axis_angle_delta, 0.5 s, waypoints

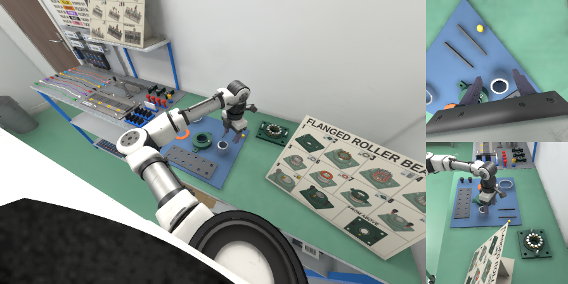R 681 151 947, 1 0 -100, -51 -86 0, 66. Base. Head 26 50. Camera 239 34 1436, 58 28 -77, 44 -90 0

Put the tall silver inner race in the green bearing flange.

position: -3.8 2.7 -0.5; rotation: 0.26 0.96 0.05 0.5
base: -0.1 0.0 0.0
head: -0.1 -0.1
